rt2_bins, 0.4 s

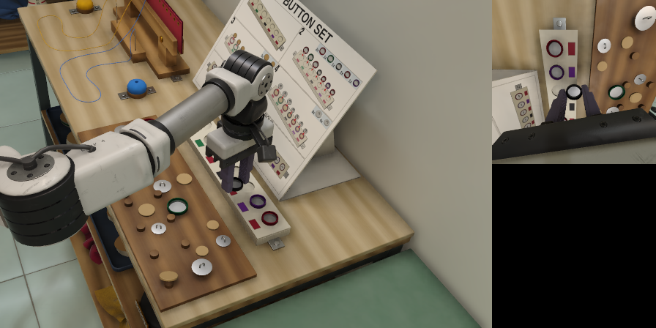R 779 77 65, 1 1 -100, -76 -64 -1, 29. Camera 716 -663 774, 8 74 -67, 100 -2 10

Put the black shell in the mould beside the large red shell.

0 131 176 124 129 129 89 208
